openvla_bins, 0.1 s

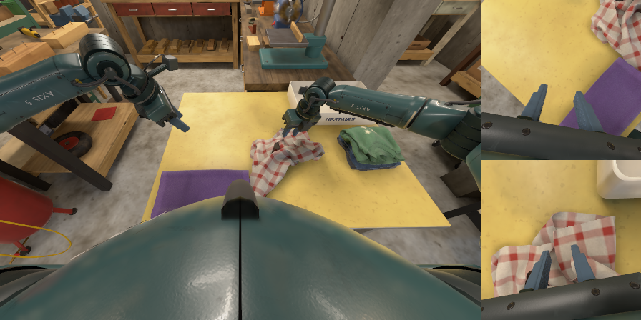R 194 -105 637, -12 38 92, 97 -15 19, 34. L -170 -111 469, 28 28 92, 50 78 -38, 44. Base. Head 0 54. Camera 1323, 0 -58 -81

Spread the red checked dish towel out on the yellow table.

127 134 130 128 128 128 67 128 128 128 128 128 128 102 128 128 128 128 128
